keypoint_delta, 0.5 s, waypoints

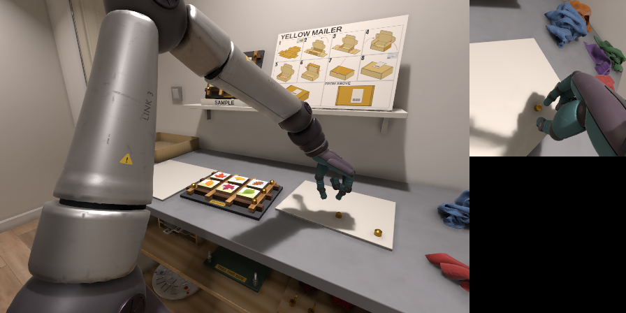R 255 263 502, 0 100 0, 99 0 -12, 11, tips 15 29 124, 16 66 125, 6 44 74, -10 40 66, -22 39 59. Base. Camera 1153, 0 30 96, 100 1 0

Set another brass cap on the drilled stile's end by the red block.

R523524491506501501497501498t500500500i500499500m500500500r500500500l500500500 B500500500
